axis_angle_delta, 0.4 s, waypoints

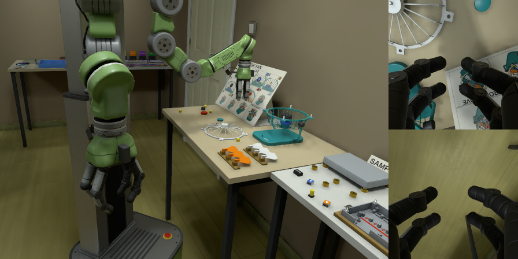R 352 -520 154, 1 0 -100, 34 94 1, 35, tips 19 -26 146, 18 25 147, -18 25 147, -18 -25 146. L 364 481 152, 2 2 -100, -37 93 1, 17, tips 18 16 147, 18 -16 147, -18 -17 146, -18 16 147. Base. Camera 694 -943 516, -35 87 -36, 92 39 5

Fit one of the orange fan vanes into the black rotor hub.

right position: 0.1 0.0 0.1; thumb: 0.0 0.0 0.0; index: 0.0 0.0 0.0; middle: 0.0 0.0 0.0; ring: 0.0 0.0 0.0
left position: 0.8 -0.9 -0.2; rotation: -0.62 0.47 -0.63 0.7; gripper: 1.7; thumb: 0.0 0.0 0.1; index: 0.0 0.0 0.0; middle: 0.0 0.1 0.1; ring: 0.0 0.0 0.0
base: 0.0 0.0 -0.2
